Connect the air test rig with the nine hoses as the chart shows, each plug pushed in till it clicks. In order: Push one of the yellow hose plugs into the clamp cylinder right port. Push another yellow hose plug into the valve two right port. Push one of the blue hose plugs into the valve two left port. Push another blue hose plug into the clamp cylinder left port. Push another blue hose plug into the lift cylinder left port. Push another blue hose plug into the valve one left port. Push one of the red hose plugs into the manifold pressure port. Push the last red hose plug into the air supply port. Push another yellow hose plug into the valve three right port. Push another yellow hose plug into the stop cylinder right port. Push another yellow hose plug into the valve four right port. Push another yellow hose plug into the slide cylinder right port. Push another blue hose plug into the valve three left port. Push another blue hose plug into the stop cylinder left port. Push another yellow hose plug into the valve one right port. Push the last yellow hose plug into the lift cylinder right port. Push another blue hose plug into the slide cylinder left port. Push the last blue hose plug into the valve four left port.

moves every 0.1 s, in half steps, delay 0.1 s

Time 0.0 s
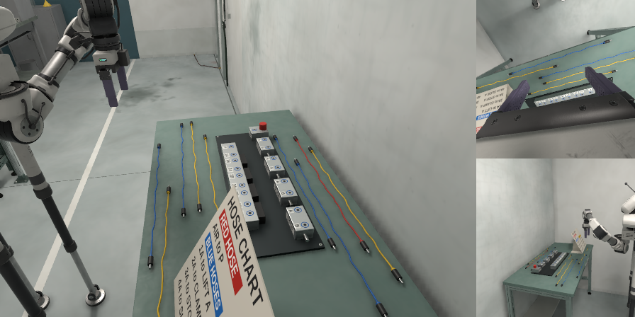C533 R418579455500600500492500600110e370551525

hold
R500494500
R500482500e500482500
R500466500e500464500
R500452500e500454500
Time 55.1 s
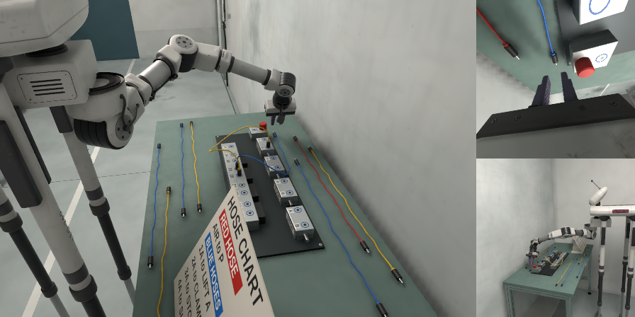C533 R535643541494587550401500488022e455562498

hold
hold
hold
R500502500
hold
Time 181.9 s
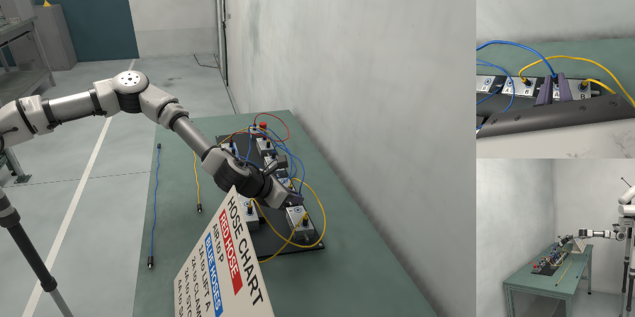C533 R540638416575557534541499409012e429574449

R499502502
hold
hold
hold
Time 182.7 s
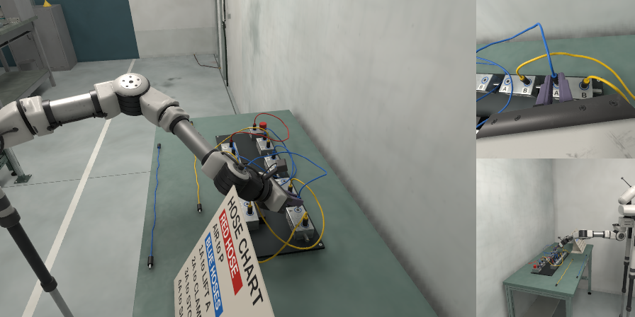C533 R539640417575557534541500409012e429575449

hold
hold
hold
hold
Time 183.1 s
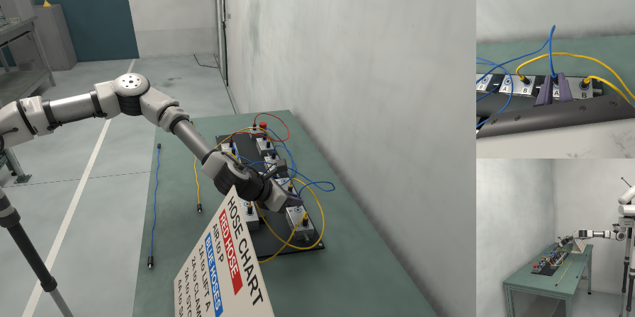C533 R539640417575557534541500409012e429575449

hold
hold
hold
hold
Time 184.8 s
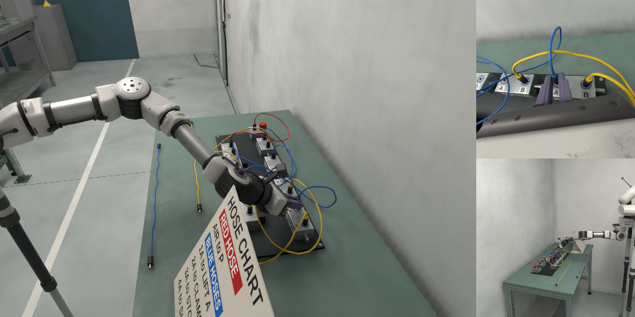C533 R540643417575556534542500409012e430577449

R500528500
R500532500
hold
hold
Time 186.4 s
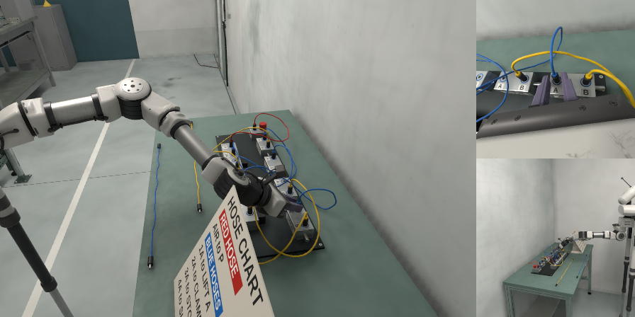C533 R538643416575557534542500409022e429578449

R507420517486478523500
R525410532479468531500
R526410536476464534500
R505424535471466535500
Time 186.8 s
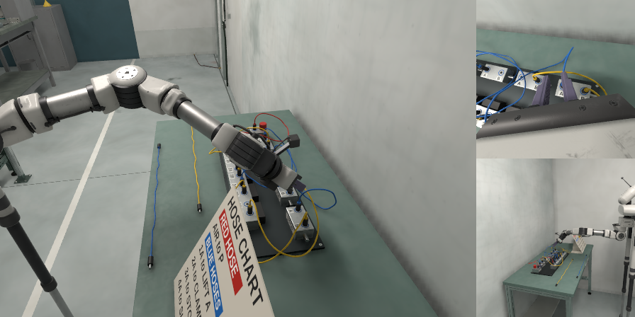C533 R540626420557572539557498418022e430569446

R478442535468466532500
R448464535465464528500
R419484534462464525500
R402496534460464525500
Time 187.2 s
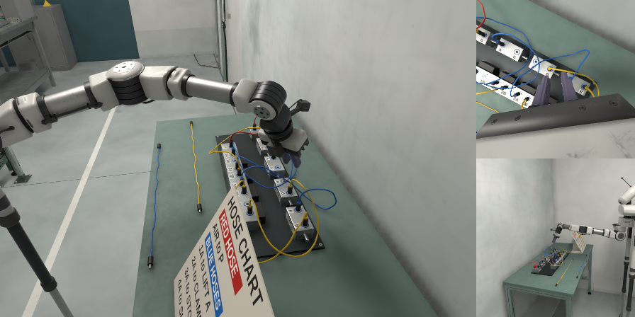C533 R532615428530591529577495437022e432564442

R394500534458462524500
R390504533458462524500
R388504532458462524500
R390510526458464524500
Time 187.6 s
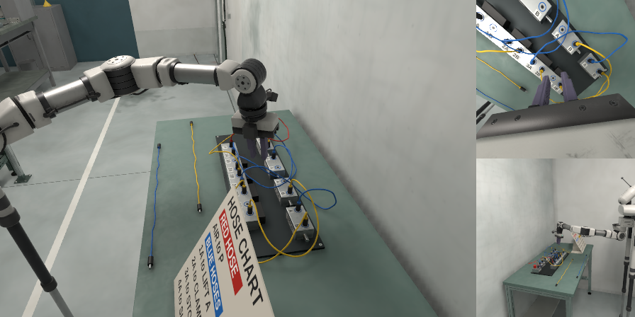C533 R510615434509599504592493462022e421565459

R394522519458464519500
R401538507457464515500
R405554495456464511500
R408568484455464508500
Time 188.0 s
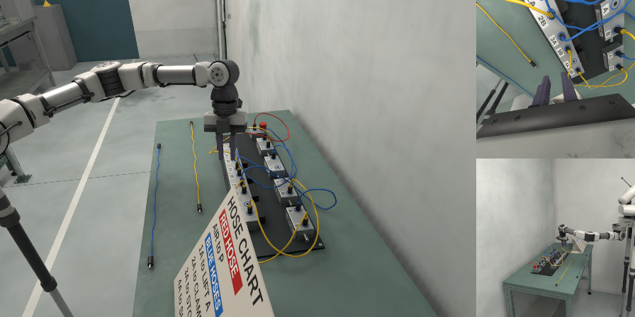C533 R488621437500597474599497490022e405573477

R413580477454464504500
R424584474461468502500
R444584479470476501500
R467566487481486500500
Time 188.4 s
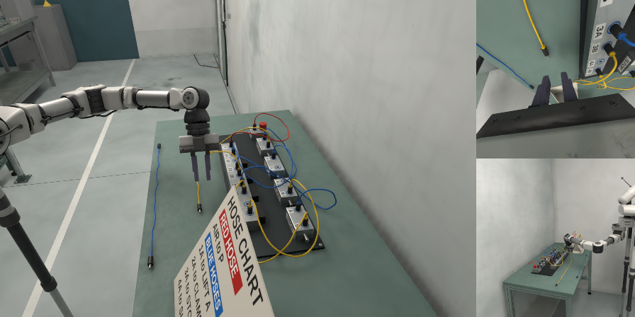C533 R471637432508585448599499515022e382594488

R485534493
hold
hold
hold
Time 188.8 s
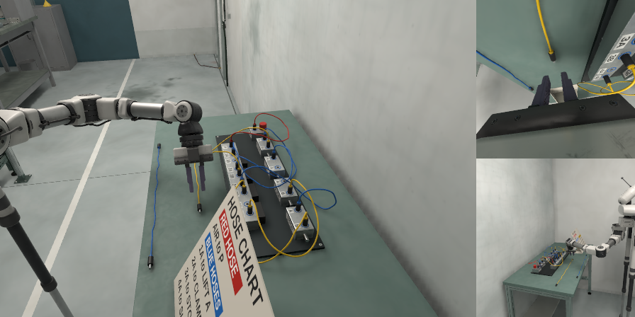C533 R468644431511582443598500519022e375602489

R501528498
R499556496500502500500e501536490
R499562496500504500500e499538489
R501554498
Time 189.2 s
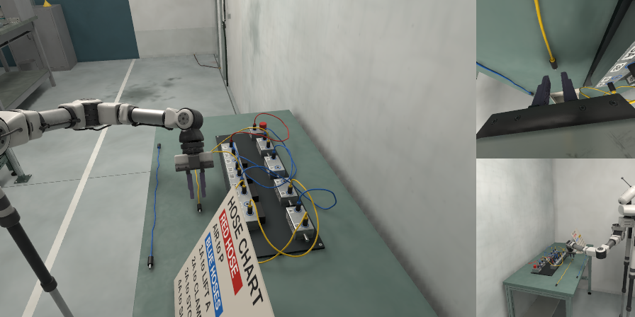C533 R468651430510582443598500517022e375605488

R501538498
R498526499
R500512500
R502504501
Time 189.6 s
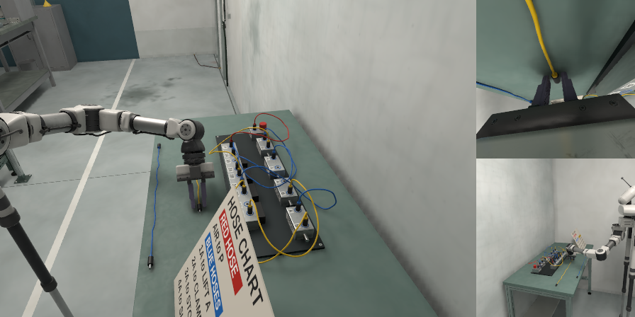C533 R468659430509582443599500517022e375610487

R502502501500500500478
hold
hold
hold
hold
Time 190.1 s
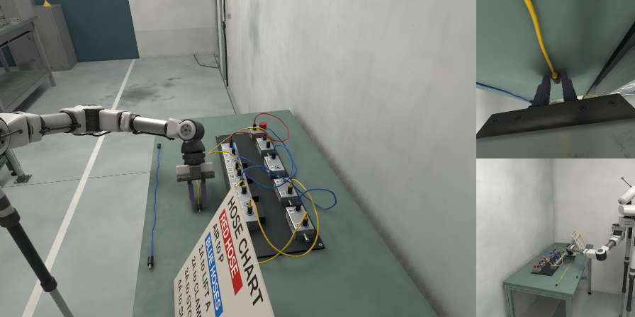C533 R468659430509582443599500517019e375610486

R498502499
hold
hold
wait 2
R498470506504504499500
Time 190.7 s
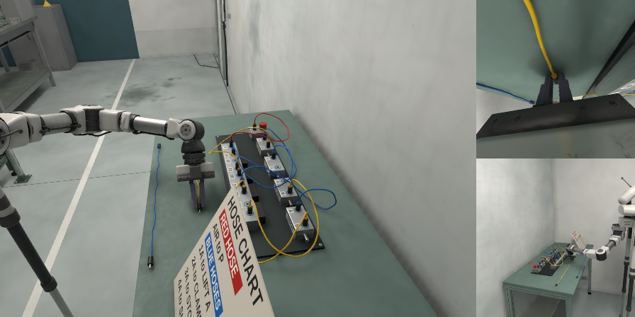C533 R468659430510582443599500517012e375610486

R499436515511510499500
R501412522524522498500
R501406522534532494500
R504400525540540494500
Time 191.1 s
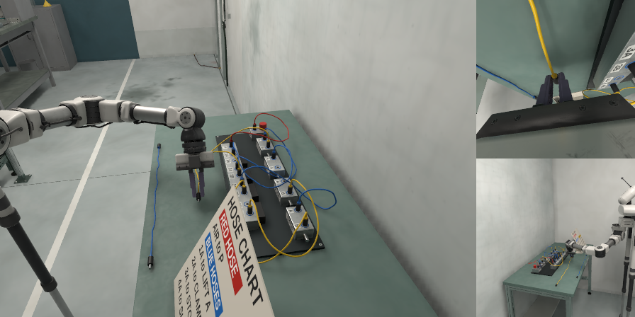C533 R468647433506586450600498508012e378600488

R506400525542542493500
R509404528542540493500e541406486
R510410533543540491500
R518424542542540487500
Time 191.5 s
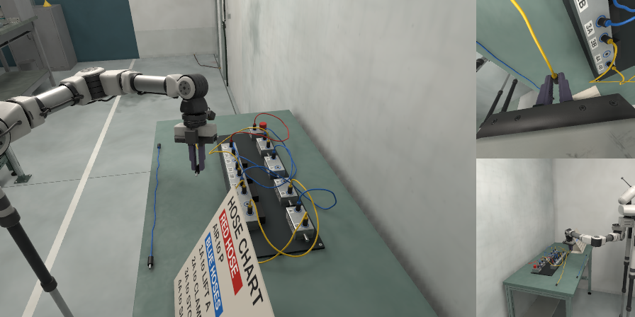C533 R469626439500598478597495477012e387578487

R523440550539540484500
R533456560536540481500
R538470568535540476500
R542484575535540472500
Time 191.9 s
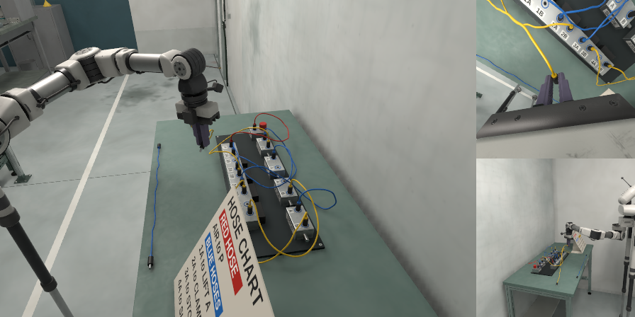C533 R474612449509599506585496448012e389564485

R547494581534540469500
R547500579532540468500
R547506575530540468500
R542522565527540465500
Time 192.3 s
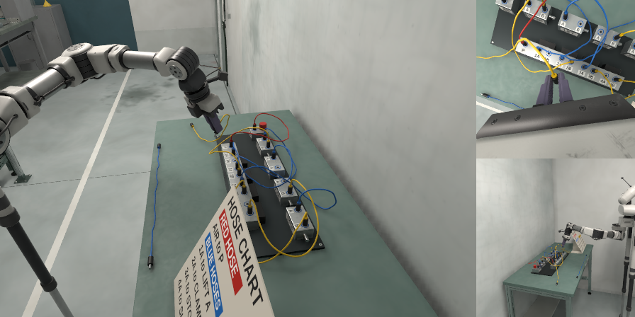C533 R484610466533591524565496424012e382563488

R537542553523542463500
R530566537519542462500
R525580525516540459500
R518586515513536462500
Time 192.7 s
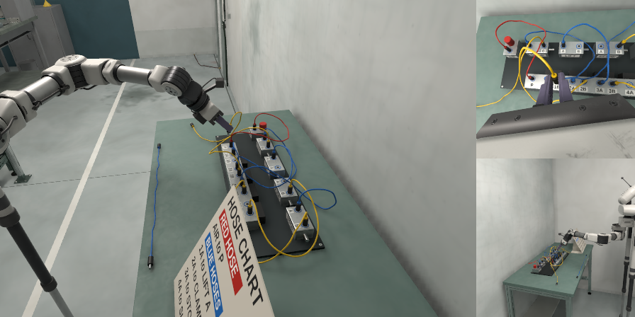C533 R491618478562574525538499408012e370575493

R513584511508530469500
R507574504504518480500
R502560501
R499534497
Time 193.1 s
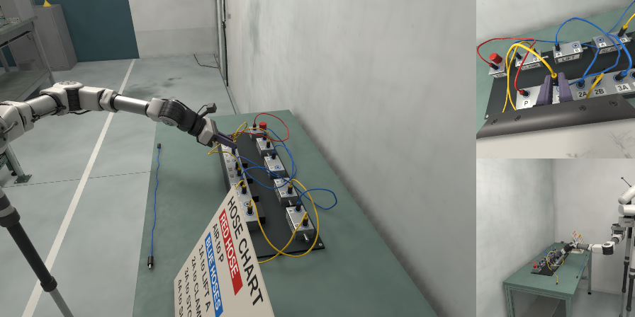C533 R495635481581557514517500401012e360595493

R500512500
R500504500
hold
hold
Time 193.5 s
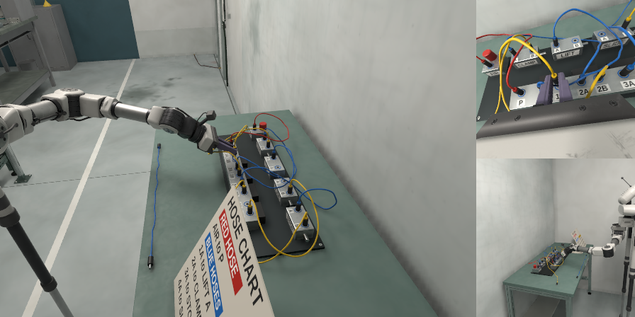C533 R494640480581557514517500401012e360598493

R504508499
R508514501
R508516501
R500514500
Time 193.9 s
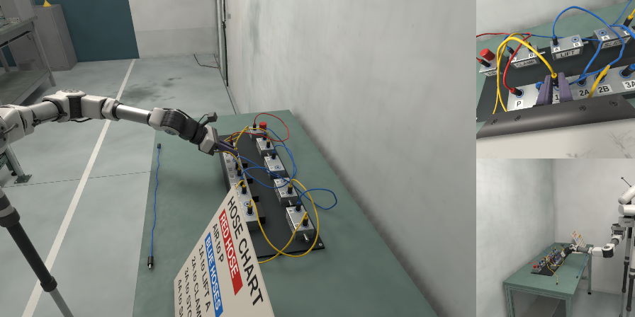C533 R496641480581557514517500401012e360599492

R485510501
R471506505e471494505
R465502505
R467498504
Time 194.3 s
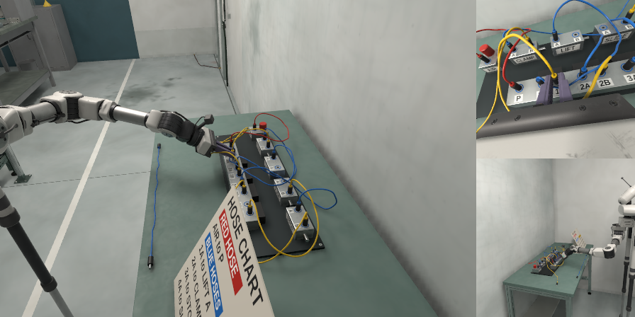C533 R492643481581557514517500401012e358600492

R491494501
R515488499
R528490497
R528492497
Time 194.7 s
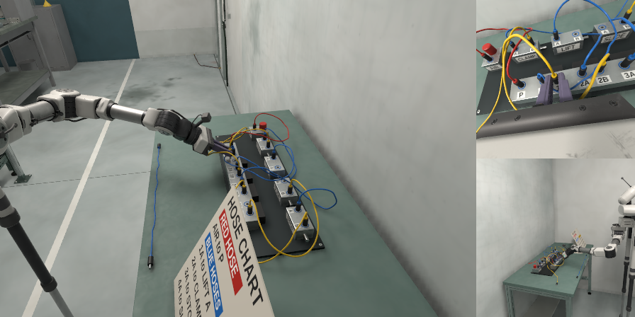C533 R491641481581557514517500401012e356599493

R520494498
R506498500
hold
hold
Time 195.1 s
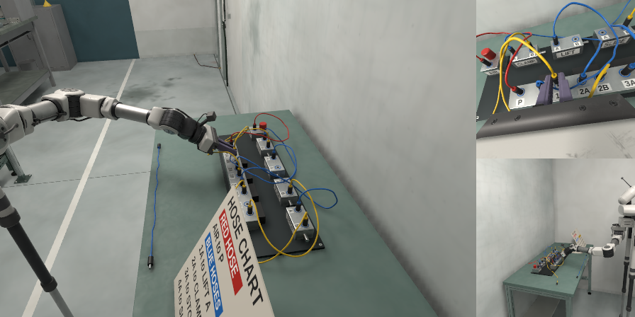C533 R494641481581557514517500401012e360598493

hold
R501506498
R501512498
R500514500
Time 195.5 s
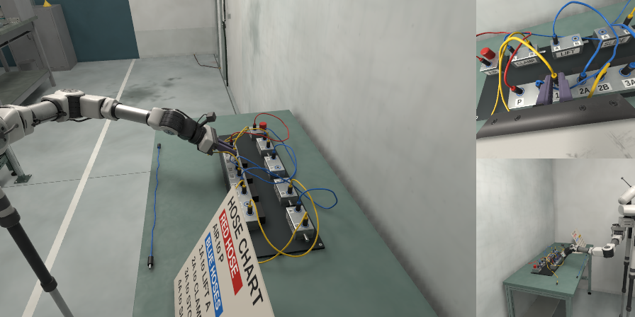C533 R494641480581557514517500401012e359599493

R500512500
R500514500
R500514500
R500512500
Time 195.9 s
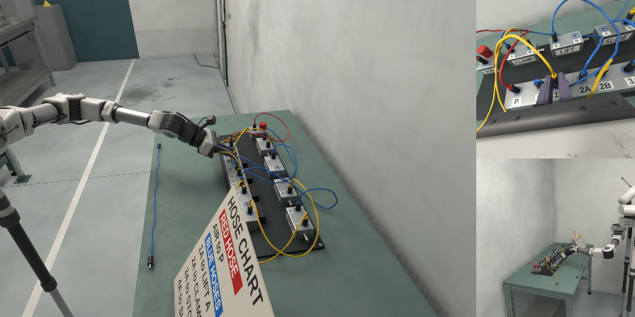C533 R494644480581556514517500401012e359601492

hold
hold
R500516500
R500524500
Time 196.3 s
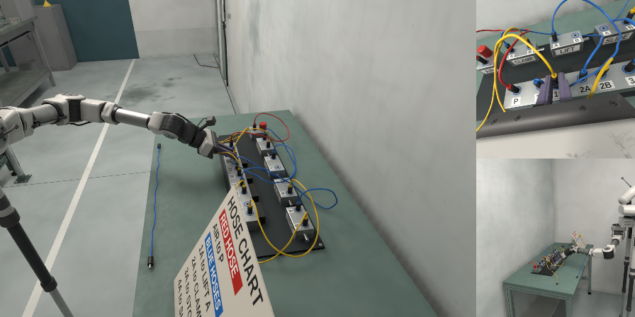C533 R494644480582556514517500401012e359602492

R500528500e503504499
R500532500e504502499
R500532500e504502499
R500526500e504500499
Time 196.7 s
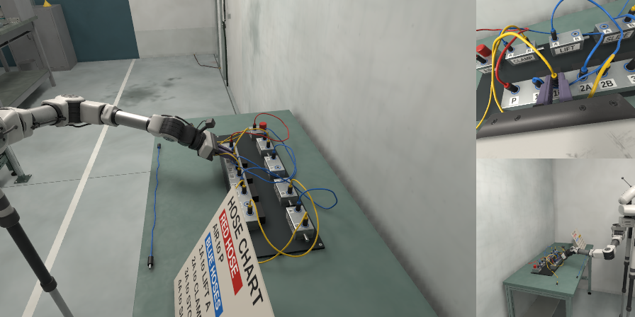C533 R494646480583555514517501401012e359604492

R500510500e506490502
R500500500
R500498500
hold
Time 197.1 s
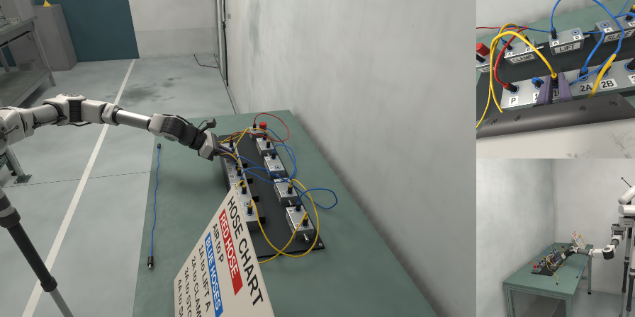C533 R494646480581557514517500401012e359602492

hold
R498496499500500500510
hold
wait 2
R498498499
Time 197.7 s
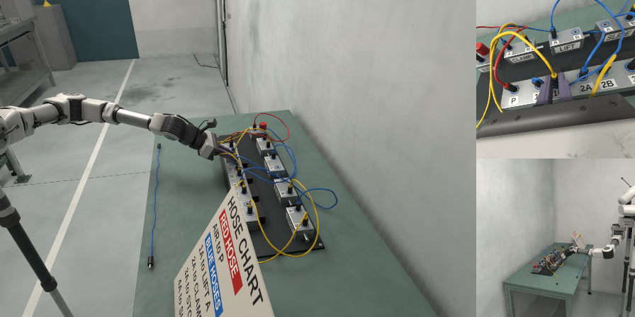C533 R495646480581557514517500401015e360602492

hold
R491494497499502502500
R472474490
R478454471499506510500
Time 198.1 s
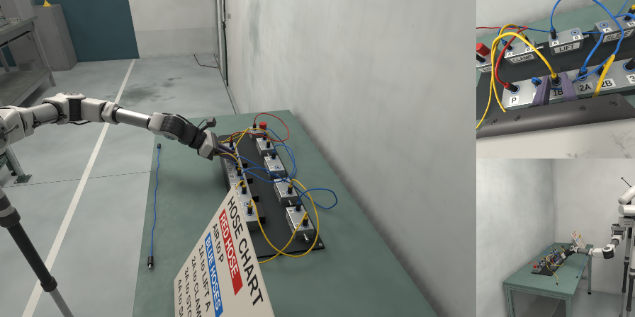C533 R494645480581557513516500401022e359601492

R510442446501514523500
R540436425501522534500
R551432418500524538500
R550430422501524536500
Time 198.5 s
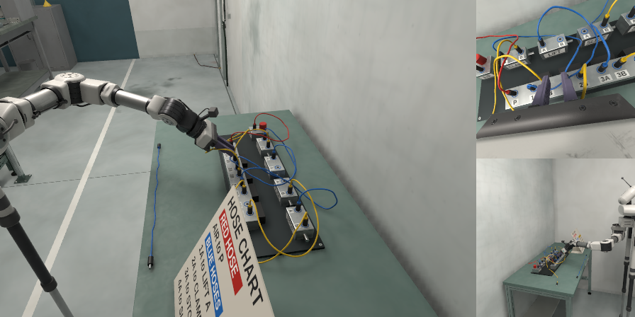C533 R495634470572569506507502400022e367583494

R542434432502524537500
R529444457504526537500
R512456489507526536500
R490472528509526535500
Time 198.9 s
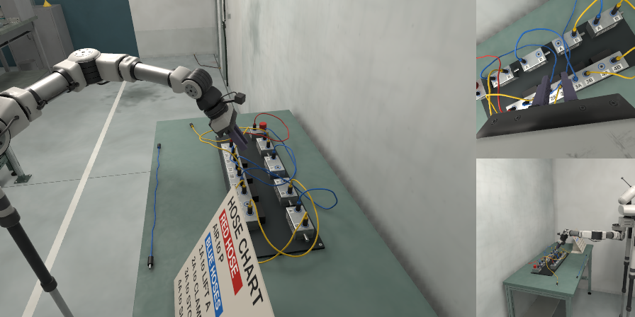C533 R504620456551586496488503401022e388565486

R469484566513528532500
R455494595515528530500
R447500613517528531500
R445502619519528532500
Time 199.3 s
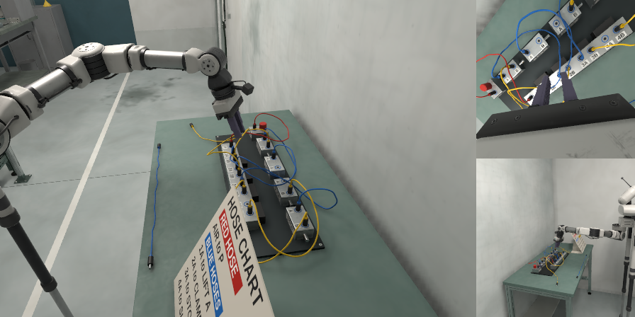C533 R498615468528596496467506406022e393561483

R445504619519528532500
R445504621521530532500
R444502623521530530500
R444502623521528530500
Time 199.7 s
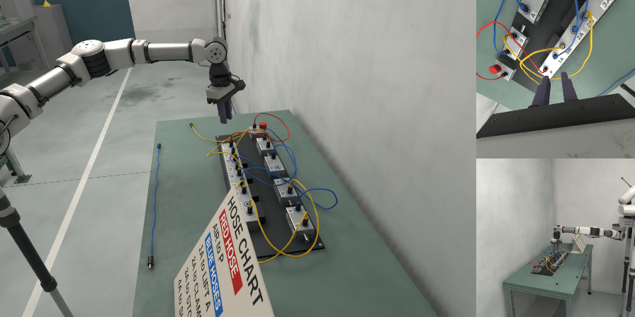C533 R486615494505600505446507416022e394560482

R444502623521528530500
R445506621520528530500
R444516616521528526500
R443528612520528522500
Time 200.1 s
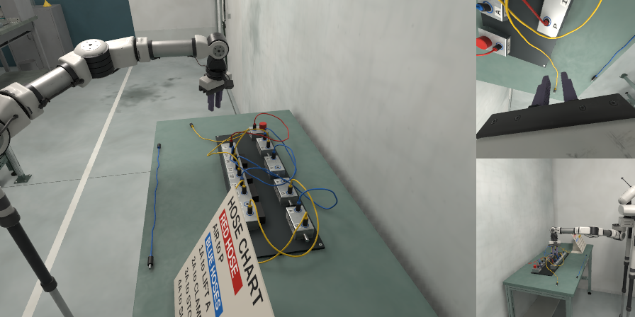C533 R474616519486597519428503430022e396560480

R440538609521526520500
R440548602520526515500
R440558598520526511500
R439562593518524508500
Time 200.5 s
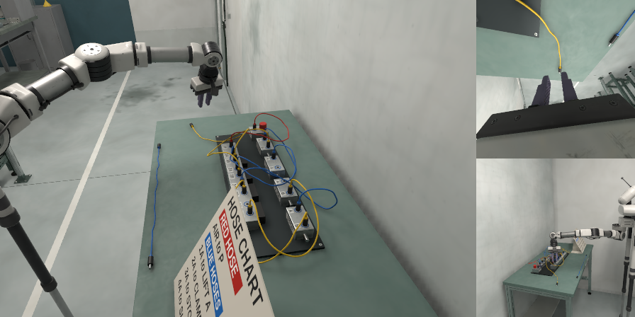C533 R461623542477590536416500446022e392563483

R440562592516524508500
R448564580515522507500
R461570559511516506500
R478556533508510503500
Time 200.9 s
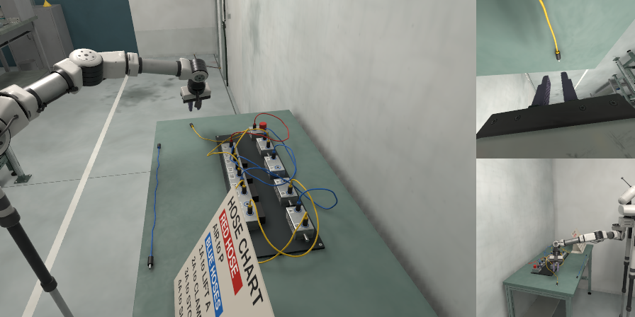C533 R448636561479584550408500462022e383569488

R491528514
hold
hold
hold
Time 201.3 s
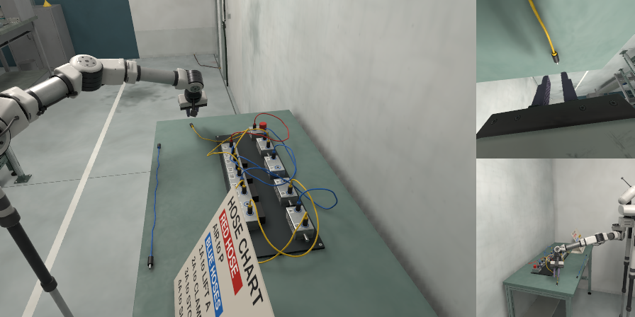C533 R445644565480582554406500466022e381572489

R496526501500498500500
R489552502500496500500
R491560503
R496548501
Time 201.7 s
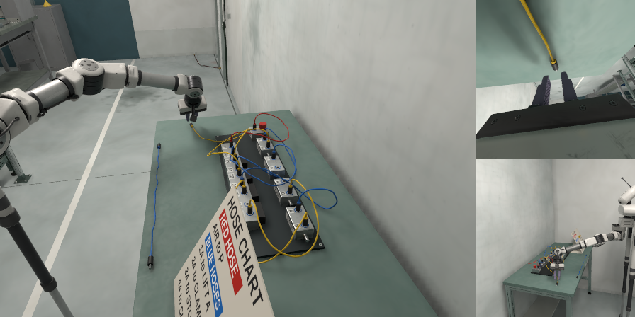C533 R443651566479582553407500464022e382575489

R498534499
R500522500
R500512500
hold
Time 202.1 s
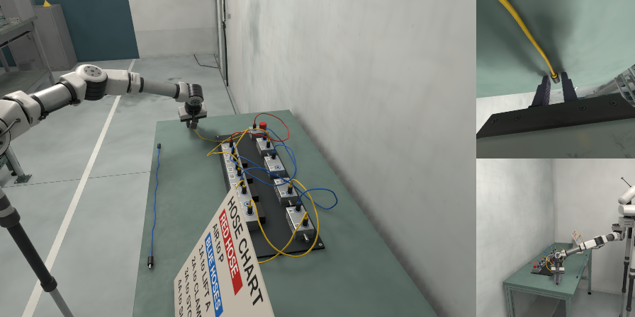C533 R443658566479582553407500464022e383580489

hold
R500500500500500500478
hold
hold
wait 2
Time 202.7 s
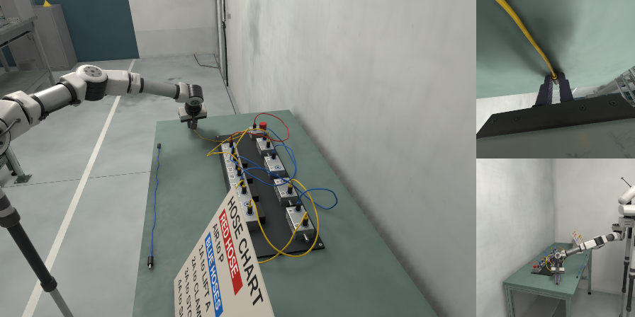C533 R443658566479582553407500464013e383580489

hold
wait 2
R505466491498498499500
R511430480494496498500
R520404471485494493500
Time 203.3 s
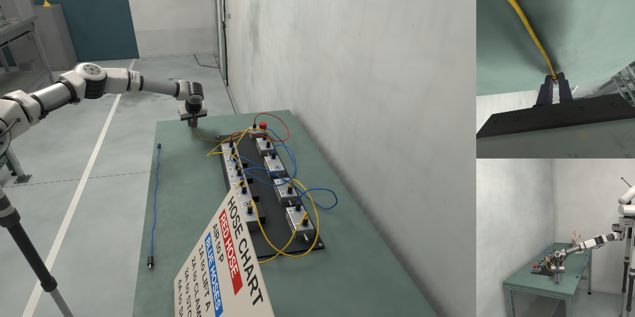C533 R444653565479583553407500463012e383579489

R528396461476490490500
R533388458470488488500
R536388455470490488500
R542398451471490486500
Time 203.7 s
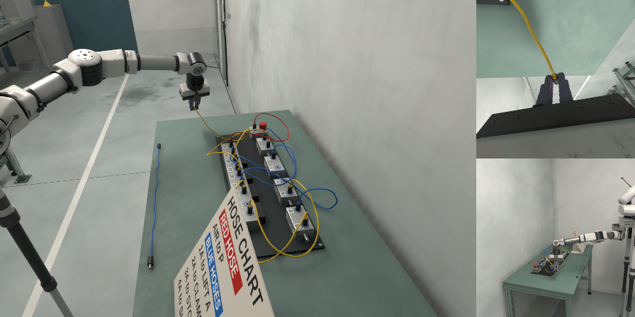C533 R450630556483592536410500457012e383568488

R549410443470488483500
R556432433470488482500
R566452423470488482500
R576474412469488479500
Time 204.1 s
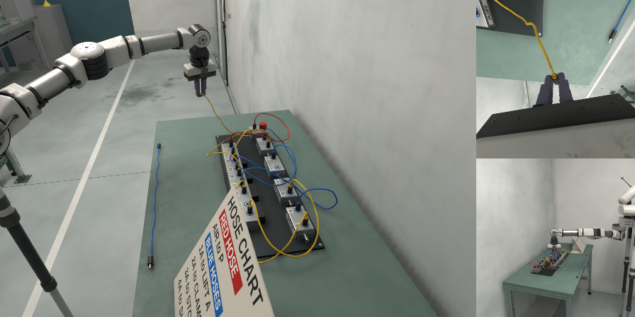C533 R461613543494599514414502449012e390562484

R585488404468488476500
R589498399468486475500
R591498400468486475500
R591496398468488475500
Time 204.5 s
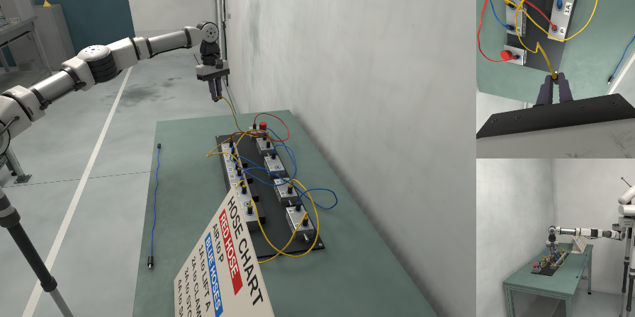C533 R480611523511599492420504440012e397563480

R591496398468486475500
R591496398468486475500
R591496400468486475500
R590498402468488475500
